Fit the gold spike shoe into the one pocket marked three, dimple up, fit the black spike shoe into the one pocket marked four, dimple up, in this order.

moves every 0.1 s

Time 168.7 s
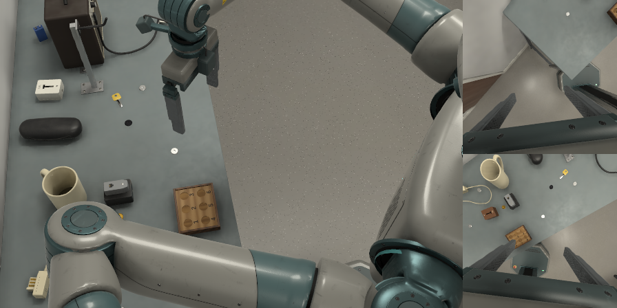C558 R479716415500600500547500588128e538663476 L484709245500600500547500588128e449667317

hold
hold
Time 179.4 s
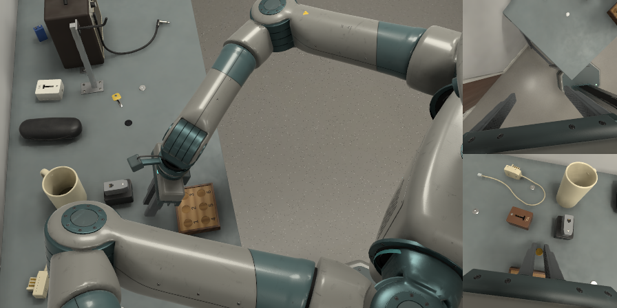C558 R450767383463593494481499598019e524695457 L484709246500600500547500588128e449667318

R541478521506501479500
R546490525506501478500
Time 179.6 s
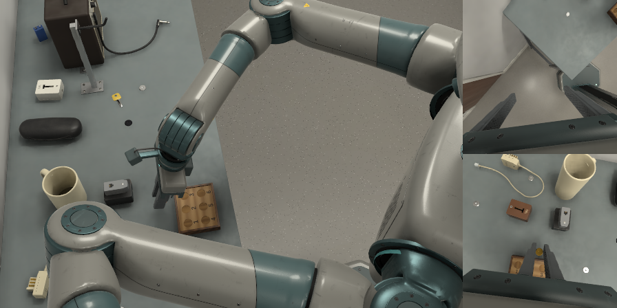C558 R457764387474597497482498598019e523690457 L484709246500600500547500588128e449667318

R544500524506501480500
R533509518504501485500
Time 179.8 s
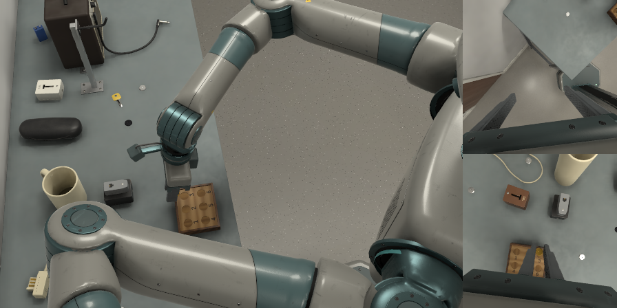C558 R464764391485599500482497598019e523687459 L484709246500600500547500588128e449667318

R520513511503501491500
R509511505
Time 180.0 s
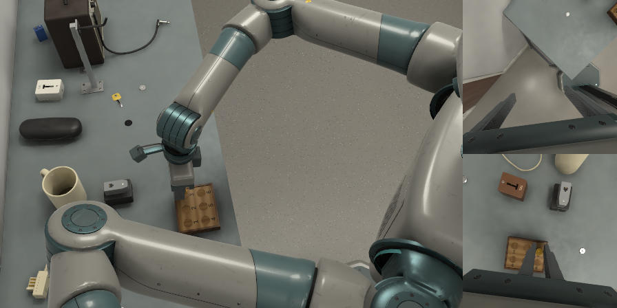C558 R466767392490599502483497598019e524688459 L484709246500600500547500588128e449667318

hold
hold
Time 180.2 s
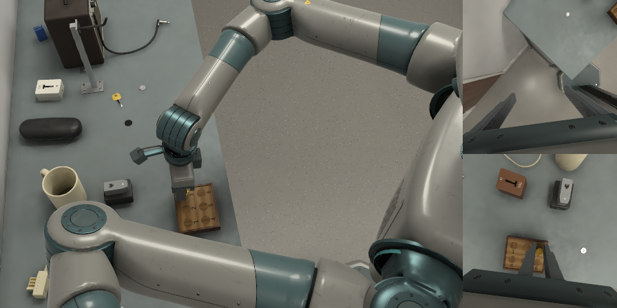C558 R467768392490600502483496598019e523688459 L484709246500600500547500588128e449667318

hold
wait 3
R500503500
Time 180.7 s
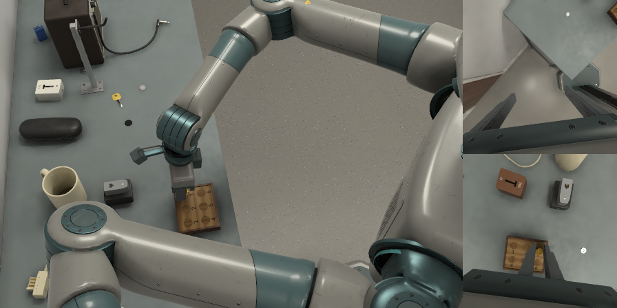C558 R467768392490600502483496598019e523688459 L484709246500600500547500588128e449667318

R499506500
R499507500
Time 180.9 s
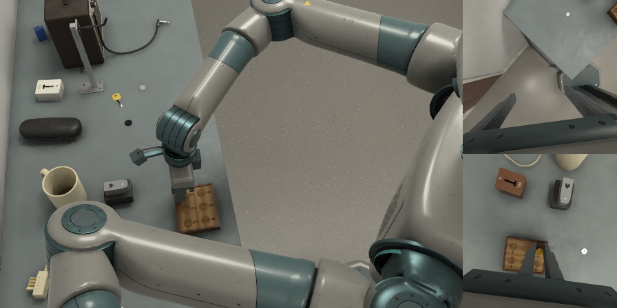C558 R466769392490600502483496598019e523689458 L484709246500600500547500588128e449667318

R500506501
R500505500
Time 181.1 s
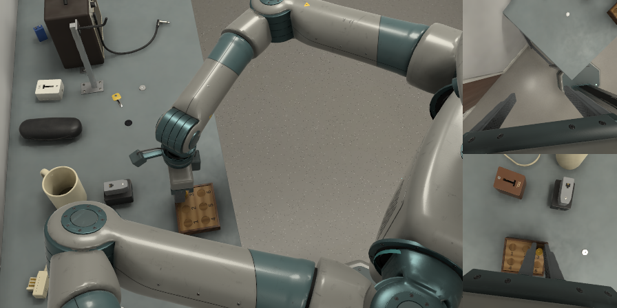C558 R466770392490600502483496598019e523690458 L484709246500600500547500588128e449667318

R501504500
hold
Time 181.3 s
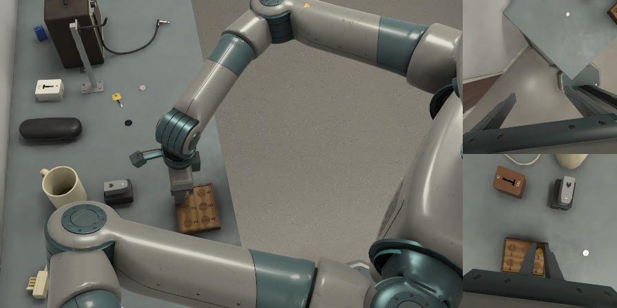C558 R466771392490600502483496598019e523690458 L484709246500600500547500588128e449667318

R501501500
hold
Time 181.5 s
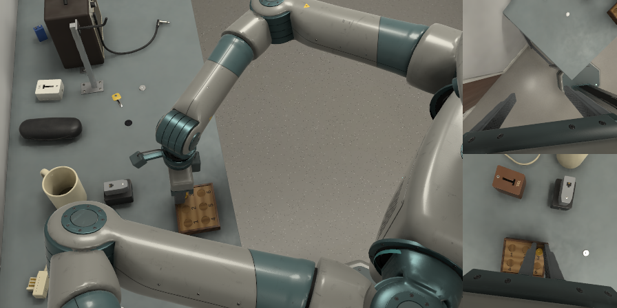C558 R466771392490600502483496598019e523690458 L484709246500600500547500588128e449667318

hold
hold
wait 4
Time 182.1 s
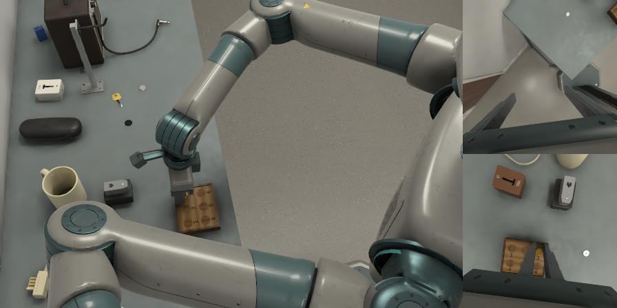C558 R466771392490600502483496598019e523691458 L484709246500600500547500588128e449667318

R501499501500500500510
R501499501500500500504
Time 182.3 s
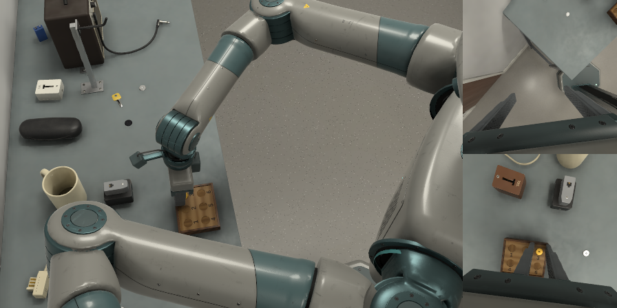C558 R466771392490600502483496598030e523691458 L484709246500600500547500588128e449667318

hold
hold
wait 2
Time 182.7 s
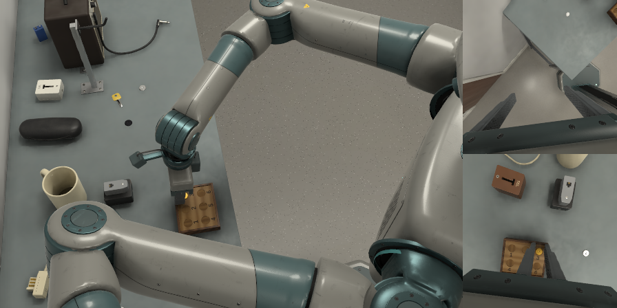C558 R466771392491600502483496598023e523690458 L484709246500600500547500588128e449667318

R501493500
R499486502499501502500
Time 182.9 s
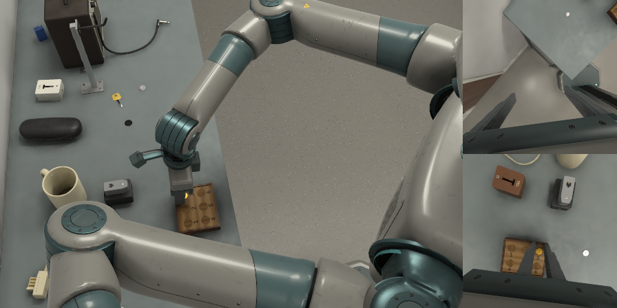C558 R466770392490600502483496598023e523690458 L484709246500600500547500588128e449667318

R493478512499501504500
R485474524498502506503
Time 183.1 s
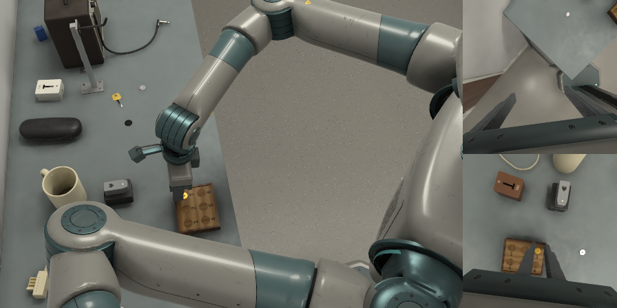C558 R464767394488599502483496599023e524689459 L484709246500600500547500588128e449667318

R476476538498502508500
R469482547498503509500
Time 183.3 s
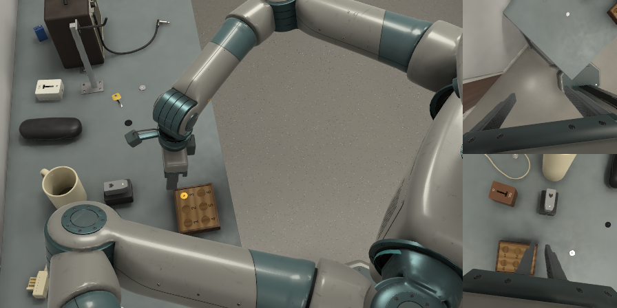C558 R460763400484599500485497599026e526686463 L484709246500600500547500588128e449667318

R466490553498503509500
R464495555498503509505
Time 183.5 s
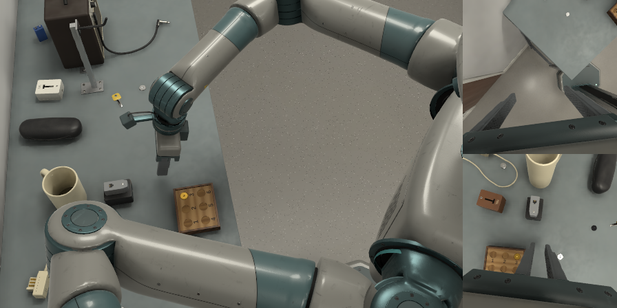C558 R456762407480598500486497599026e529685466 L484709246500600500547500588128e449667318

R464497555498503509500
R464499555498503510500
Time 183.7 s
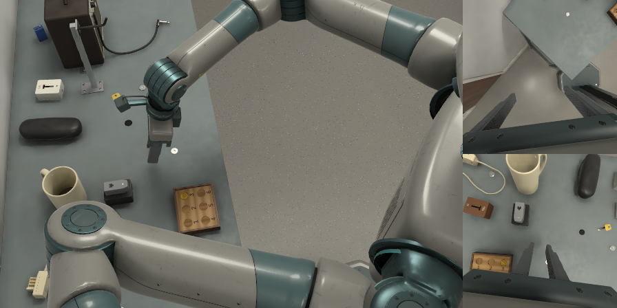C558 R448761418474597499489498599031e532686470 L484709246500600500547500588128e449667318

R465499556499503510500
R465500556499503510503
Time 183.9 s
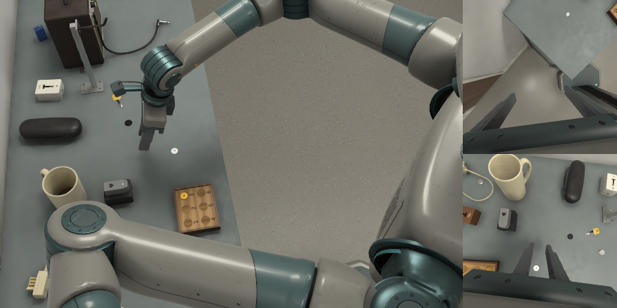C558 R442761427469595498490499600034e535687472 L484709246500600500547500588128e449667318

R464502556499504510500
R465505554498504510500
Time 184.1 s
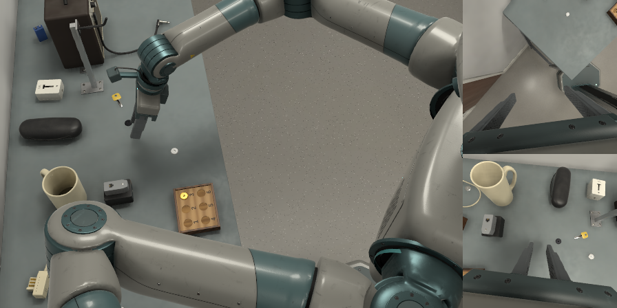C558 R436762436464593498492499600034e536688473 L484709246500600500547500588128e449667318

R469513548498503508500
R475520541499502507500
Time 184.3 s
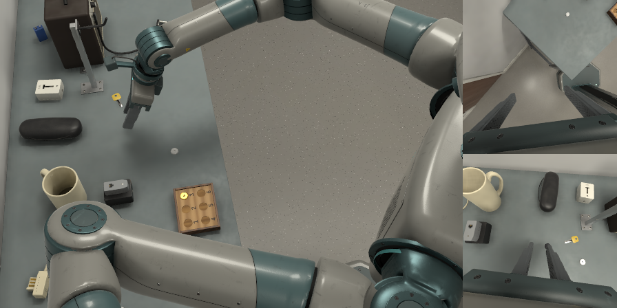C558 R430764445461592497494500600034e537690474 L484709246500600500547500588128e449667318

R484524526
R492521514
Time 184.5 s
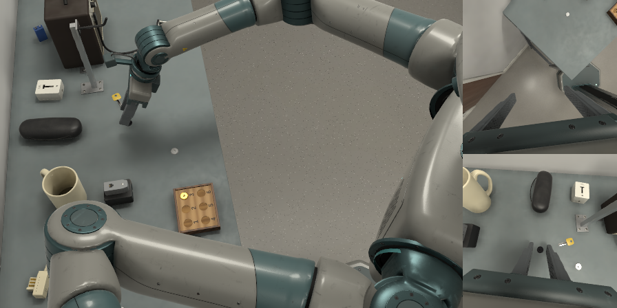C558 R427768449458591497495500600034e537692473 L484709246500600500547500588128e449667318

R498514504
hold
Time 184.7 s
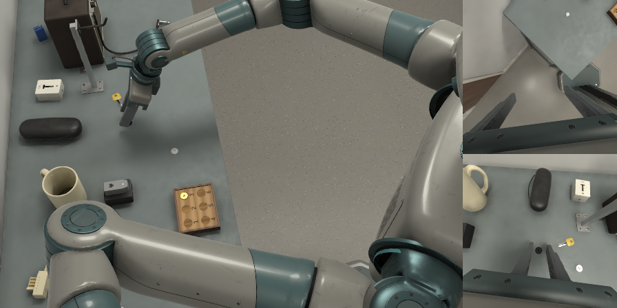C558 R427771450458591498495500600034e537694473 L484709246500600500547500588128e449667318

R501501499
hold
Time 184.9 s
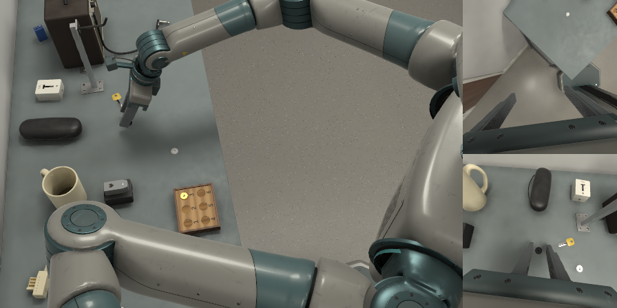C558 R427771450458591498495500600034e537695473 L484709246500600500547500588128e449667318

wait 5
R501499499
hold
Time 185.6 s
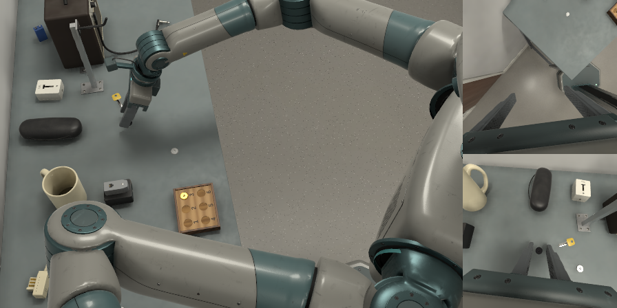C558 R427771449458591498495500600034e537695473 L484709246500600500547500588128e449667318

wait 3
R501501500
R501503500
